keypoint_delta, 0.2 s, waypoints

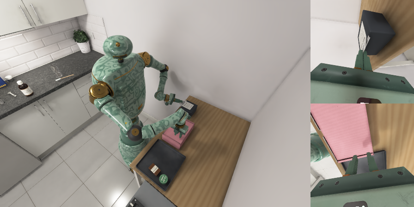R 155 870 538, 2 100 -1, 79 -3 -61, 28. L 231 918 920, 96 23 -14, -21 97 15, 0. Base. Camera 1003, -1 71 70, 100 1 0

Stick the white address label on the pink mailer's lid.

R500500499497500505504501499 L494486503500496500498505501 B500500500
